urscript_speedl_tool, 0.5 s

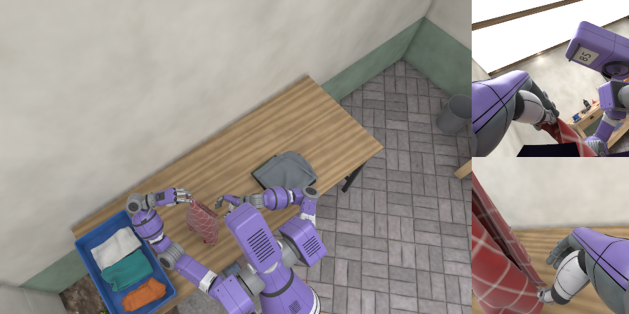R -159 1768 536, -57 70 -44, -60 0 80, 43, tips 15 18 124, 21 76 125, 4 76 125, -12 77 122. L -266 1433 483, 80 58 12, -58 81 -9, 0, tips 13 -47 124, 22 -54 127, 1 -52 126, -13 -47 122. Base. Camera 1983, -4 90 43, 100 5 0

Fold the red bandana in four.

speedl(in_tool([0.028, -0.002, 0.064, 0.00, 0.00, 0.00]), a=5) # right
rq_move(141) # right
set_thumb([0.000, 0.000, 0.000]) # right
set_index([0.000, 0.000, 0.000]) # right
set_middle([0.000, 0.000, 0.000]) # right
set_ring([0.000, 0.000, 0.000]) # right
speedl(in_tool([0.000, 0.000, 0.000, 0.00, 0.00, 0.00]), a=5) # left
rq_move(255) # left
set_thumb([0.000, 0.000, 0.000]) # left
set_index([0.000, 0.000, 0.000]) # left
set_middle([0.000, 0.000, 0.000]) # left
set_ring([0.000, 0.000, 0.000]) # left
set_base([0.000, 0.000, 0.000])
